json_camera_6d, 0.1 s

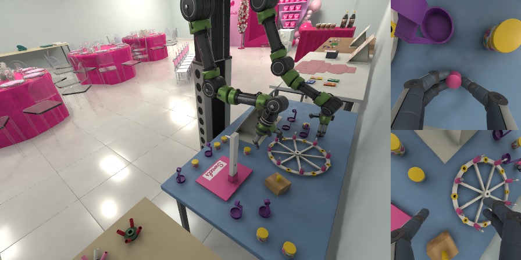R 372 62 947, 40 61 68, 89 -44 -12, 100, tips 0 -59 145, 12 58 147, -12 58 146. L 774 20 1157, 9 83 55, 48 -52 71, 17, tips 0 15 144, 12 -19 146, -12 -19 146. Base. Camera 740, -9 -83 -55
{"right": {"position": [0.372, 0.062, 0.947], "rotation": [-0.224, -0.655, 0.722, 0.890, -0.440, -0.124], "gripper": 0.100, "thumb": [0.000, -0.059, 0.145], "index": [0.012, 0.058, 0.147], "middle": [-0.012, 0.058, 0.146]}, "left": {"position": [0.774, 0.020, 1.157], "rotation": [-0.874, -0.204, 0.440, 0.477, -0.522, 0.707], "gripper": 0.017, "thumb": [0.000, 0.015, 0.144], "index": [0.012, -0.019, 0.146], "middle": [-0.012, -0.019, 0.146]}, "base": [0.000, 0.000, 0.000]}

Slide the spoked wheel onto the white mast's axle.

{"right": {"position": [0.372, 0.062, 0.947], "rotation": [-0.224, -0.655, 0.722, 0.890, -0.440, -0.124], "gripper": 0.101, "thumb": [0.000, -0.060, 0.145], "index": [0.012, 0.058, 0.147], "middle": [-0.012, 0.058, 0.146]}, "left": {"position": [0.768, 0.003, 1.137], "rotation": [-0.890, -0.143, 0.434, 0.439, -0.528, 0.727], "gripper": 0.002, "thumb": [0.000, -0.004, 0.135], "index": [0.012, -0.001, 0.139], "middle": [-0.012, -0.001, 0.139]}, "base": [0.000, 0.000, 0.000]}
